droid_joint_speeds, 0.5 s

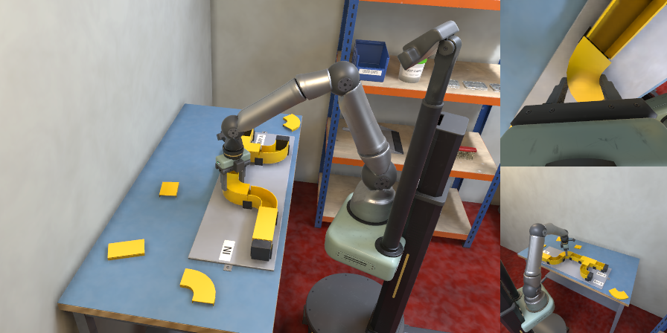R joints -27 22 3 103 -1 55 -125, 471 239 73, 0 0 -100, -42 -91 0, 61. Torso joints 400. Base. Camera -139 1255 980, 39 -72 -58, -87 -49 3

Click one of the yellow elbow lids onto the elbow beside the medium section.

[0.01, -0.01, 0.01, 0.00, 0.00, 0.00, 0.00, 0.54, -0.002, 0.000, 0.000, 0.000]
